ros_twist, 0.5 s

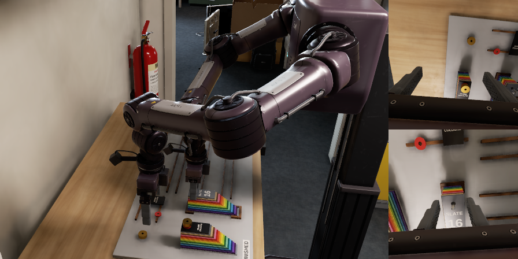R 379 59 828, 0 0 -100, 2 -100 0, 48. L 467 267 934, 0 0 -100, 2 -100 0, 110. Base. Camera 262 1047 1632, 11 -86 -50, -99 -14 3

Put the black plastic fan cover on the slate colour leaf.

right_twist: {linear: {x: -0.001, y: -0.028, z: 0.077}, angular: {x: 0.00, y: 0.00, z: 0.00}}
right_gripper: {position: 0.048}
left_twist: {linear: {x: 0.000, y: 0.000, z: 0.000}, angular: {x: 0.00, y: 0.00, z: 0.00}}
left_gripper: {position: 0.110}
cmd_vel: {linear: {x: 0.000, y: 0.000}, angular: {z: 0.000}}
